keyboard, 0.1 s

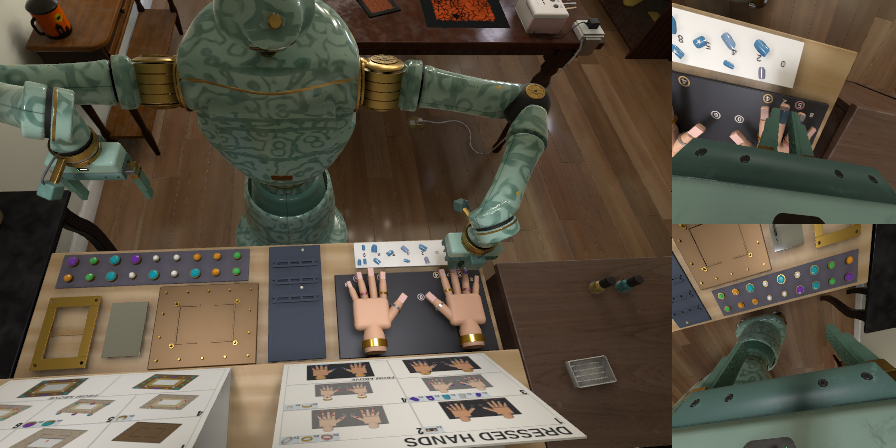R -389 637 397, 0 100 0, -100 0 -5, 110. L 327 821 341, 0 100 0, 100 0 5, 14. Base. Camera 1682, 5 88 47, 100 -5 0

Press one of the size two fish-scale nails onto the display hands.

L> x2
